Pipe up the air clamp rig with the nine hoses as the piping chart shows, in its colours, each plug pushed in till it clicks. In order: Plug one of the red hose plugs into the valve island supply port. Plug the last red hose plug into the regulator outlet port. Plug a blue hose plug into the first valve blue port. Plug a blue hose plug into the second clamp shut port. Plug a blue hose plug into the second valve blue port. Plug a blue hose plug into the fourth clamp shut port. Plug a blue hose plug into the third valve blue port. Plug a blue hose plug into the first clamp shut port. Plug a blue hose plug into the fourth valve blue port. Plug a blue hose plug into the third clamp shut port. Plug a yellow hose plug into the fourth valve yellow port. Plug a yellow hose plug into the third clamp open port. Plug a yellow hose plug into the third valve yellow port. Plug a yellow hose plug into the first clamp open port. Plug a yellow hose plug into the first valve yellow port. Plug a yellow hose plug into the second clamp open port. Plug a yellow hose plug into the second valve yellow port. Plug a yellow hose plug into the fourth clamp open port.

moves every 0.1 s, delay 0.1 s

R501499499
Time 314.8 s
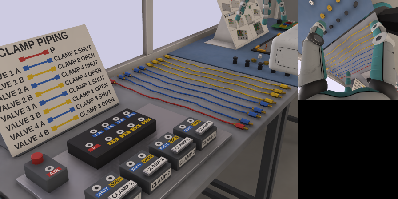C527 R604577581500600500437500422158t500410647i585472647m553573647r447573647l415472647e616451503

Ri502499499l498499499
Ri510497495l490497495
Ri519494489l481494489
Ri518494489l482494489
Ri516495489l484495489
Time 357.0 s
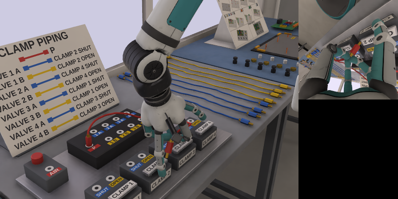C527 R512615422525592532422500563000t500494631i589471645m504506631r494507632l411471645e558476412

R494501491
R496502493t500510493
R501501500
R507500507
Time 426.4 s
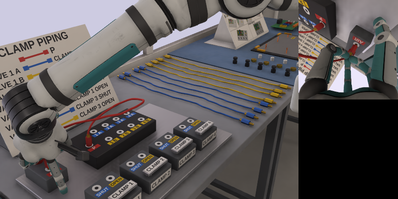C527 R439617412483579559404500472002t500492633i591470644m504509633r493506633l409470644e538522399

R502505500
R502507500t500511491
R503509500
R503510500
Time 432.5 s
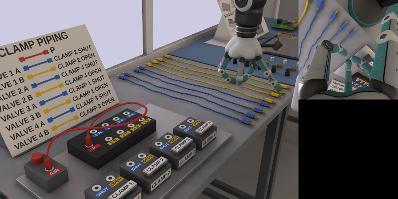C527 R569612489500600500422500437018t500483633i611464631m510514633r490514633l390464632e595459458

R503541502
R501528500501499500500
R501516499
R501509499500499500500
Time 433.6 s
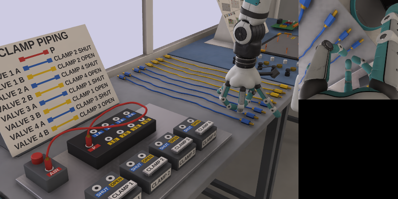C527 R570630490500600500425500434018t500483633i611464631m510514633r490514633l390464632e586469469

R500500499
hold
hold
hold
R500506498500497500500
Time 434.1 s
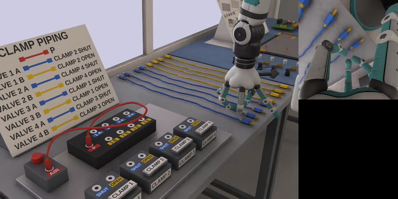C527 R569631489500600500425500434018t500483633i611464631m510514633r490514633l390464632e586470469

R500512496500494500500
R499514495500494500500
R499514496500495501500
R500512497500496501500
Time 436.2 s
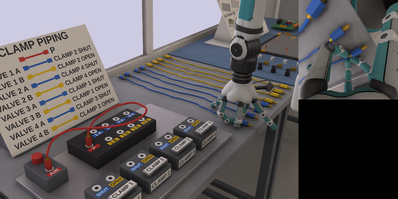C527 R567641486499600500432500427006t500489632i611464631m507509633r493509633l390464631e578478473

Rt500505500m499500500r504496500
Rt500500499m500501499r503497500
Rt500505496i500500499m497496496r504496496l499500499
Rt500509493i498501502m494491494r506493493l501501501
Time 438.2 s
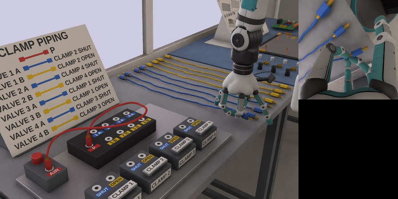C527 R567634486500600500431500427003t500491633i594470644m505508633r494507633l407470643e582472469

R499476498501514500500i499500500l504501502
R498463497501521500500i500500499
R497453496500528500500t500507495r505495495
R494449495500531500500t500508494i498501501m496494495r505494494
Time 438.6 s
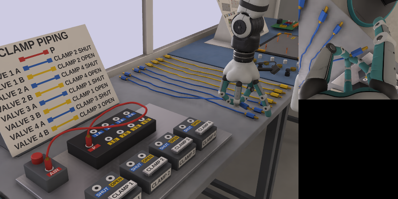C527 R566618485500600501412500452003t500491633i592470644m505508633r494507633l411471645e591461457

R493449494501531500500t500509493i497501502m495493494r506494494
R492449494501531500500t500510492m495492493r507493493
R492449493501531500500t500511491m494491492r507492492
R492449493502531500500i499500500
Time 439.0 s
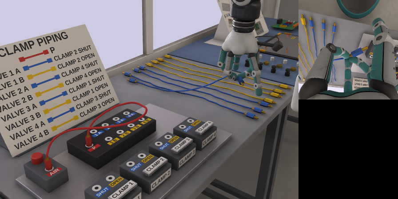C527 R562596482500600503400501498002t500492633i590471645m505508633r494507633l411471645e605450439

R492450493502531500500
R492450493502531500500
R491450493502532499500
R488455492502532499500
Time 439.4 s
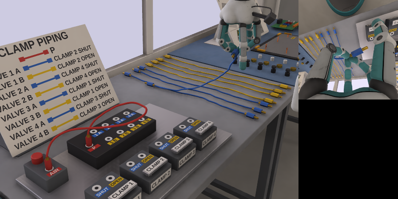C527 R558573478503600507411500545002t500492633i589471645m505508633r494507633l411471645e619447425

R484463492502531498500
R477475491503531496500
R470487490504531494500
R464499489505530493500
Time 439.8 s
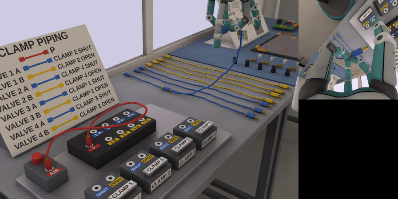C527 R549562474513599509441500581002t500492633i589471645m505508633r494507633l411471645e617448426

R460508488504530492500
R458513487503530491500
R457515486503529491500
R457515486502529491500
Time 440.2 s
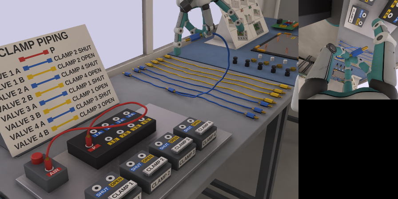C527 R530567467530595505483500599002t500492633i589471645m505507633r494507633l411471645e593453434

R457514487500530491500
R457514487499530495500
R458515486500530499500
R458515486500531501500
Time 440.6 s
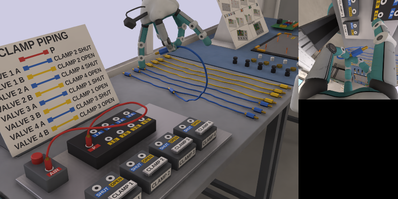C527 R510573461538592490529499596002t500492633i589471645m505507633r494507633l411471645e571465439

R456515486500531503500
R456515486500531502500
R456514485499531500500
R455514485499531500500
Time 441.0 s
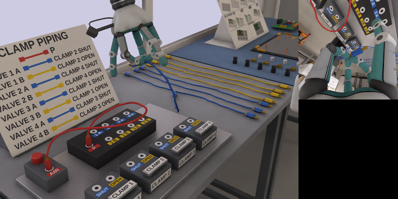C527 R490581453529592474569498572002t500492633i589471645m505507633r494507633l411471645e559477443

R455515485498531500500
R456515486496531499500
R458517487493530499500r507491492
R463525489489527499500
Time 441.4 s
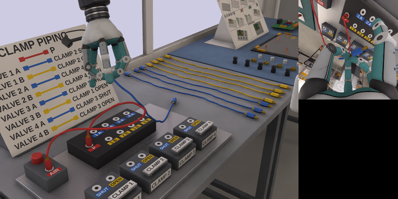C527 R470588446517589458594498533002t500492633i589471645m505507633r494507633l411471645e549491445

R470532491486523500500
R482529495485519507500
R493520498486518515500
R500512501488517519500
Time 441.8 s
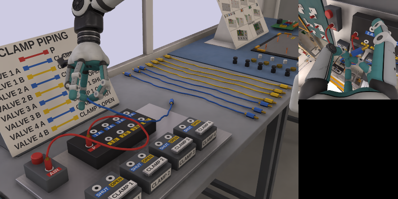C527 R459601442494578437599510503002t500492633i589471645m505507633r494507633l411471645e546500451

R503510501491516519500
R503515502490516516500
R502521502487514512500
R502523502490508507500
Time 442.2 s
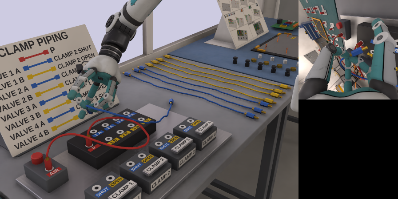C527 R459607441463561430593530477001t500492633i589471645m505507633r494507633l411471645e549498456

R502520502495504503500m494492493r506492492
R502514500t500509492m495493493r506493493
R502508500t500506495i499501500m496496496r504496496l501500500
Rt500506496m497496497
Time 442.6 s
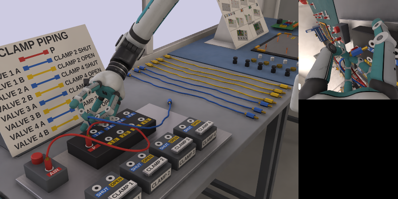C527 R459614442459557429591531472002t500491633i589471645m505507633r494507633l411471645e547503458

R501500500
Rl499500500
hold
Ri501499500
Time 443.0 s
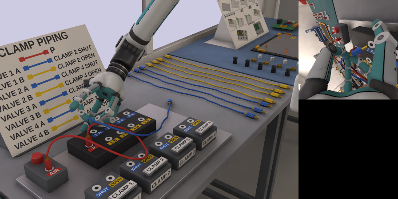C527 R459615442459557429591531473002t500491634i588472645m506507633r494507633l411471645e547504458

Rt500506495
hold
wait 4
R502502503499500501500
R502505506
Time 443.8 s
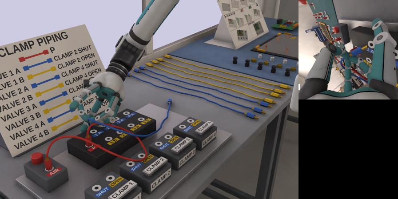C527 R459615442459557429591531473002t500491634i589471645m506507633r494507633l411471645e547504458

R502506503
R502504497
R503504494
R503504495
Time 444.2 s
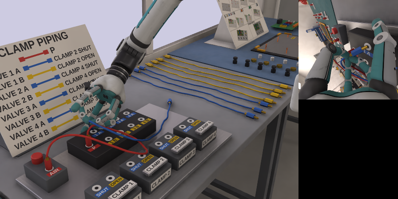C527 R459617442459556428591531472002t500491634i589471645m506507633r494507633l411471645e547506458

R502503498
R501502500
R501501502
R501501503
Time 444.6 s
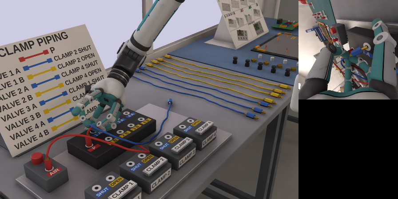C527 R459619442459556428591531472002t500491634i589471645m506507633r494507633l411471645e546507458

R501498505t500507495m496495496
R501496507t500508494m495494495r505494495
R501496509t500509493m495493494r505493494
R501497509t500510492r506493493
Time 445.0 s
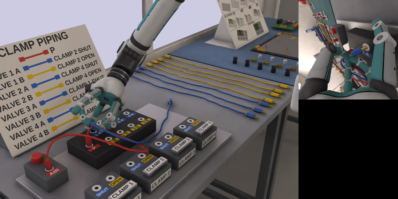C527 R459618443459556428591531472002t500491634i589471645m506507633r494507633l411471645e547507459

R501498509501500500500t500511491m494492493r507492492
R501498509502500500500t500512490m493491492r507491491
R502499509503499500500
R502500509503499499500
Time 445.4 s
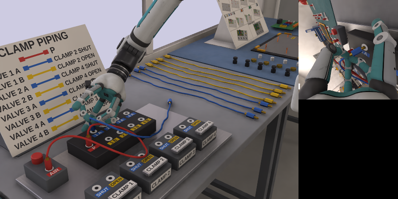C527 R459617447459557429591532473002t500492633i589471645m505507633r494507633l411471645e547506460

R501500508504499499500t500511491m494491492r507492492
R501500507504498499500t500511490
R501501504t500509493i501500499m495493494r506493494l499500499
Rt500506495i504499498m497495496r504496496l496499498
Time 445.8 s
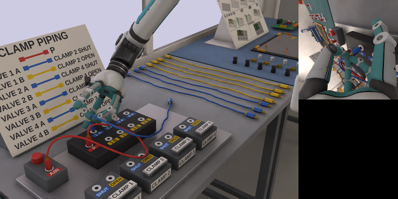C527 R459617450462561431592532477001t500492633i589471645m505508633r494507633l411471645e548506461

R502501501501500500500t500504497i508498496m498496497r503497497l492497496
Ri510497495l490497494
Ri509497495l491497494
Ri507498495l493498495
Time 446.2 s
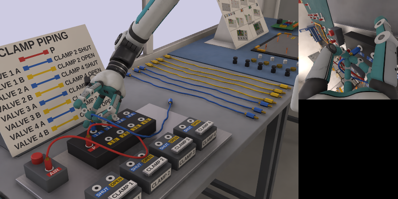C527 R459617450462562431592532477002t500492633i597468641m504508633r493507633l403469641e548506461

Ri505498497l495498497
R501502500l496499498
R501505500i502499499
R501507501i503499498
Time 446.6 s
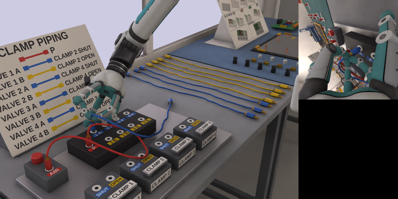C527 R459618450462562431592532477002t500492633i604466637m504508633r493506633l396466637e547507461

R502508501i504499497m499496498
R502509500l499500499
R501509500
hold
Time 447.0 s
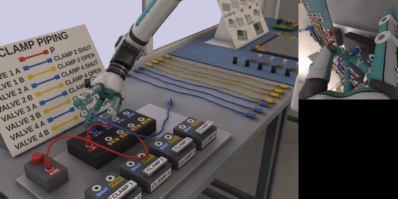C527 R459619450462562431592532477002t500491633i607465634m504508632r492506633l396466636e547508461

Rl500499500
hold
Rl501500500
hold
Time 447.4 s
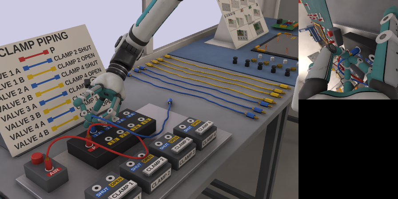C527 R459619450462562431592532478002t500491633i608465634m503508632r492506633l395466636e547508461

hold
hold
hold
hold
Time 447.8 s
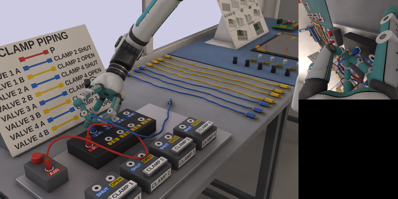C527 R459619450462562431592532478002t500491633i608465634m503508632r492506633l396466636e547508461

R501502500
R501498500r505498498
R501498500t500502498i501500499m501498499r503500499l497499499
Rt500496498i503499497m504502499r500504499l494498496
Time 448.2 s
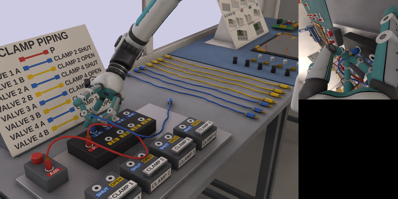C527 R459619450462562431592531477003t500491633i608465634m504508633r492506633l396466636e547508461

Rt500492499i505498496m506505500r498507499l493498495
Rt500492500m506505500l495498495
Rt500493501m505504501l497499497
Rt500498501m504503501r499502501
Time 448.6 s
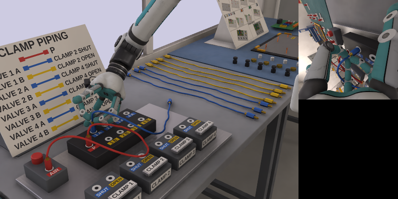C527 R459619450462562431592531477015t500484632i612463630m508512632r491512632l389464631e547507461

Ri501500499m504502501
Rt500501500l496499496
hold
Rm503501502
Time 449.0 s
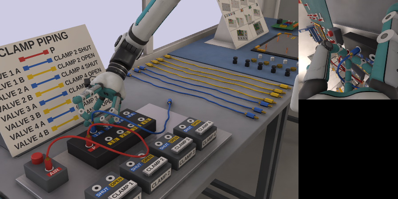C527 R459619450462562431592532477018t500483633i611464631m510515632r490513633l390464631e547507461

hold
Rm503500502
hold
R501498500500499500500
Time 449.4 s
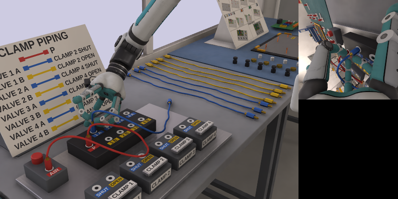C527 R459619450462562431592531477020t500483633i611464631m512516634r490513633l389464631e547507461

R501493500503496497500
R501490501507493494500m500498500
R501489501507492492500m499498499
R501491501506491491500m498499499
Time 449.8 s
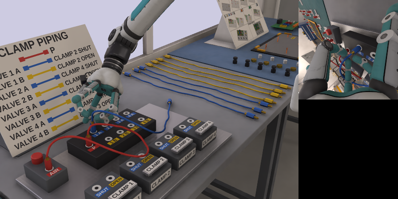C527 R459616450473570433596525488019t500483633i611464631m512514634r490513633l389464631e547506459

R501492501506489488500
R501492500506487485500m498500499
R501491500506488486500
R501489501506491489500t500499500m500501500r499502500
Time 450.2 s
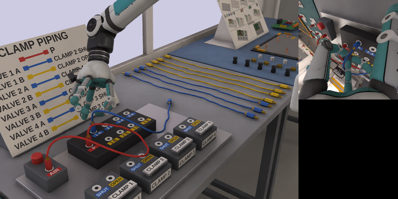C527 R460613450499578438600506507018t500483633i611464631m510514633r490513633l389464631e543514456

R502480499507494494500t500495500m503504500r497504500
R503469497510496499500t500492500m505507500r495507500
R502456495515495502500t500491500m506508500r494508500
R502448493520494503500
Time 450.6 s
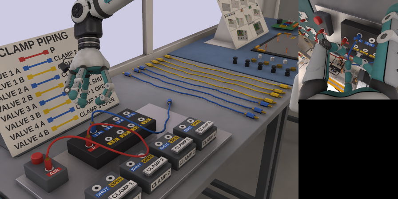C527 R460601450507587452599500515032t500476633i611464631m514520633r486519633l389464631e544503450

R502444492524494504500
R505446494525495505500m501501500
R515457507523497504500t500499500
R526473523520499503500
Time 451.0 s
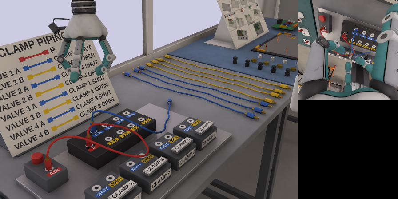C527 R463579450503599486598500522040t500472633i611464631m516523633r483523633l389464631e555480438

R532494534512501502500
R534511538505503501500t500502500m499498500r501498500l498499498
R535519540502504500500t500506500m497496500r503496500
R535520540501504500500t500509500m495493500r505493500
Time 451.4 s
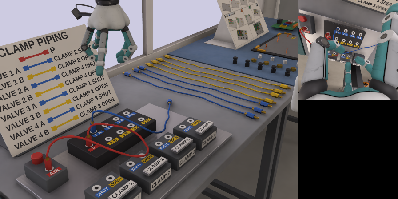C527 R477582467500600497598500518037t500474633i611464631m516521633r484521633l389464631e564472441

R535519539500503500500t500505500m497496500r503496500
R535519539500503500500t500504500m497496500r503496500l499500499
R534519540501504500500t500500499m499499499r501499499
R534520540501504500500t500503498i501500499m498497498r502497498l500501500
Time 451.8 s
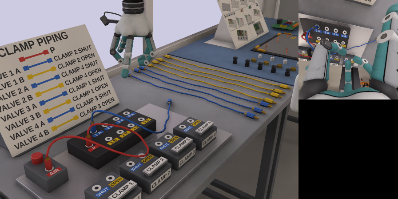C527 R491591485500600498599501512024t500480633i611464631m512516633r488516633l389464631e568471449

R534520539501504500500t500501500i502499498m499499500r501499500l498500498
R535520539501504500500t500501500m499499500r501499500l498499498
R534520539501504500500t500504498i499500500m497496498r503496498l499499499
R533522538501504500500t500500501i501500499m499499500r501499500l497499497
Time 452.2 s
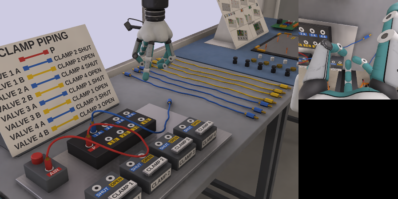C527 R506600502500600498600501506020t500482632i612464630m511515632r489515632l390464631e571473458

R529529534501504500500t500501499m499499499r501499499l498499498
R524538527501504499500t500504498i500500499m498497498r502497498l501500501
R515545516501504500500t500501500i503499497m500500501r500500501l498499498
R507547507501503500500t500503499i501500499m499498499r501498499l501500500
